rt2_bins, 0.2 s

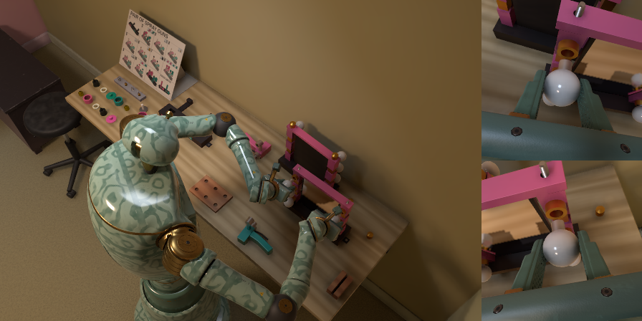R 596 -222 208, 68 29 -67, 39 -92 0, 38. L 511 -21 209, 69 29 -67, 39 -92 0, 38. Base. Camera 26 -815 1641, 21 55 -81, 92 -40 -3

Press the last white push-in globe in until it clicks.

0 127 128 127 128 128 128 189 128 128 128 128 128 128 189 128 128 128
